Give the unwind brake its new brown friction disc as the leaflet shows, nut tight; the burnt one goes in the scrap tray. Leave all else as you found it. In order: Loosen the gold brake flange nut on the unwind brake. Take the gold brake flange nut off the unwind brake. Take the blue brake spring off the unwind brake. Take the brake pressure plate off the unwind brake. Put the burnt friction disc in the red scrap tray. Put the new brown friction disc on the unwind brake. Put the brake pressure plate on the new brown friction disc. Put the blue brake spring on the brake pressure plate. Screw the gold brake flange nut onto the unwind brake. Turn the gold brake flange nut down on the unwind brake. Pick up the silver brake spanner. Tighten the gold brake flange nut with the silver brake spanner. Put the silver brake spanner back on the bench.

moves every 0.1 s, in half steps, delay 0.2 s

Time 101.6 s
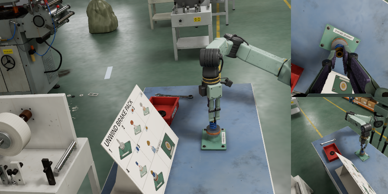C526 R546676546500600500502500400017e584631626

R500502500500612500500e505488498
R500502500500610500500e500500500
R500502500500610500500e502498501
R500502500500612500500e499502502
R500502500500610500500e500500500
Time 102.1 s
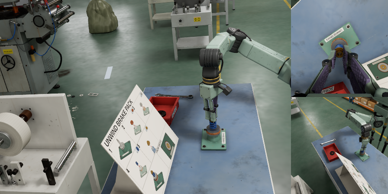C526 R546676546500600500412500453017e586627626

R500502500500614500500e499504502
R502502501500614500500e502500501
R502502501500610500500e499504502
R502502501500612500500e502498501
R502502501500612500500e497506501
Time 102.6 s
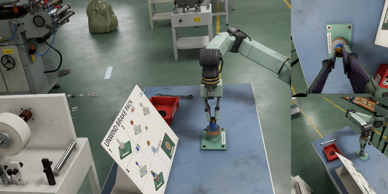C526 R546676546500600500408500540017e586627626

R502502501500612500500e500500500
R502502501500612500500e497506501
R502502501500612500500e504496502
R502502501500610500500e499504502
R502502501500612500500e503496499
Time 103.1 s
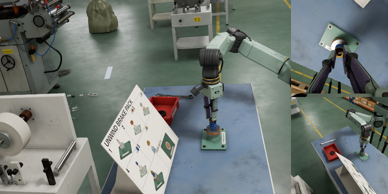C526 R546676546500600500485500599017e586627626

R500502500500614500500e497506501
R500502500500614500500e502496501
R500502500498608499500e497506501
R500502500500600500500e500500500
R500502500500578500500
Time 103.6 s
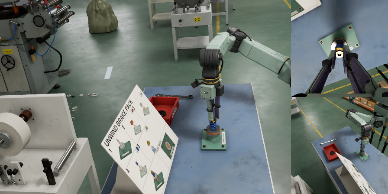C526 R546676546500600500581500558017e586627626

R500502500500546500500
R500502500500520500500
hold
hold
R500502500500498500510
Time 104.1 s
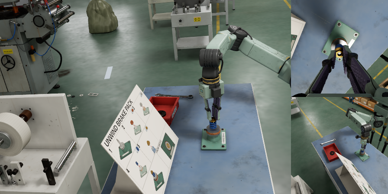C526 R546676546500600500595500532017e587625626

hold
hold
hold
hold
R500498500
